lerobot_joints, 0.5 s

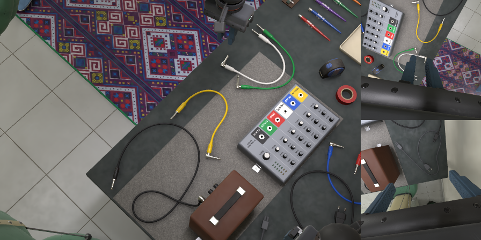R joints -20 138 -7 126 119 -41 29, 572 -469 1102, 0 0 -100, 0 -100 0, 110. L joints 86 27 -80 87 -86 94 -109, 846 24 1134, -10 -12 -99, -20 98 -10, 20. Torso joints 766. Camera 304 -315 2224, 26 23 -94, 69 -73 1
{"right_j1.pos": -20.3, "right_j2.pos": 138.4, "right_j3.pos": -6.7, "right_j4.pos": 126.1, "right_j5.pos": 118.8, "right_j6.pos": -41.0, "right_j7.pos": 29.2, "right_grip.pos": 100, "left_j1.pos": 85.6, "left_j2.pos": 27.2, "left_j3.pos": -80.0, "left_j4.pos": 86.8, "left_j5.pos": -86.4, "left_j6.pos": 94.2, "left_j7.pos": -109.1, "left_grip.pos": 18, "t1.pos": 765.8}

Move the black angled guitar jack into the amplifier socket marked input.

{"right_j1.pos": -20.4, "right_j2.pos": 138.4, "right_j3.pos": -6.7, "right_j4.pos": 126.0, "right_j5.pos": 118.8, "right_j6.pos": -41.0, "right_j7.pos": 29.2, "right_grip.pos": 100, "left_j1.pos": 78.4, "left_j2.pos": 30.0, "left_j3.pos": -76.8, "left_j4.pos": 95.6, "left_j5.pos": -81.3, "left_j6.pos": 85.9, "left_j7.pos": -88.0, "left_grip.pos": 18, "t1.pos": 765.8}
